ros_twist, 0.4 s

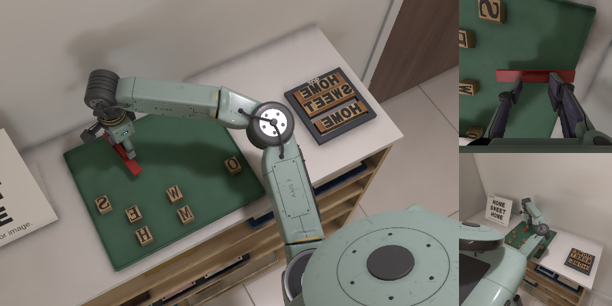R 798 113 74, 1 0 -100, 100 2 1, 49. Base. Camera 147 267 1226, 36 -27 -89, -61 -79 -1

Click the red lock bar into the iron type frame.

twist: {linear: {x: -0.147, y: -0.246, z: 0.020}, angular: {x: 0.00, y: 0.00, z: -0.85}}
gripper: {position: 0.040}
cmd_vel: {linear: {x: 0.000, y: 0.000}, angular: {z: 0.000}}
